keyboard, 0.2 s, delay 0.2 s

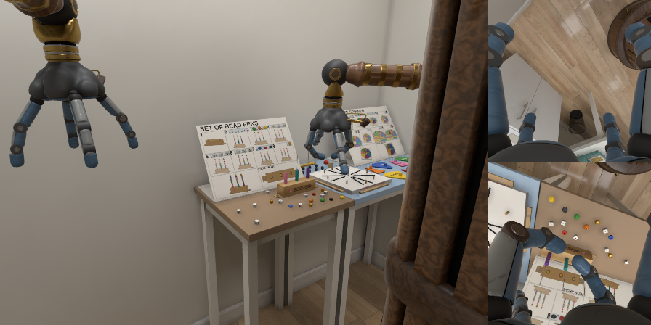R 281 265 920, 0 100 9, -100 0 -6, 20, tips 0 -21 162, 145 0 158, 0 18 161, -142 0 161. L -359 135 587, 0 100 0, 79 0 62, 195, tips 0 110 179, 110 0 179, 0 -110 179, -110 0 179. Base. Camera 1225, -1 28 96, 100 2 0

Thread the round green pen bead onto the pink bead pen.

R> a3 f43 s1 e9 z2
